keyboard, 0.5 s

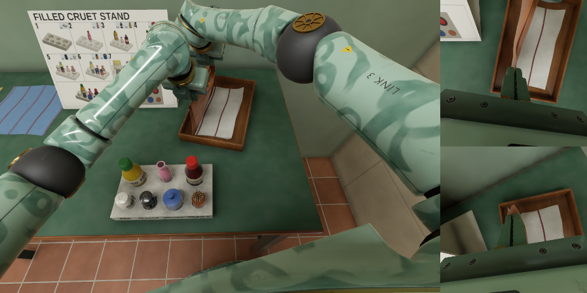R -33 386 608, 13 82 56, 98 -1 -21, 2. L -76 385 436, 10 91 41, 98 0 -22, 2. Base. Head -15 56. Camera 1326, 0 83 56, 100 0 0

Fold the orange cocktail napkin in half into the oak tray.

R> d22 f26 s5 k1 x1 L> d22 f25 s5 x2
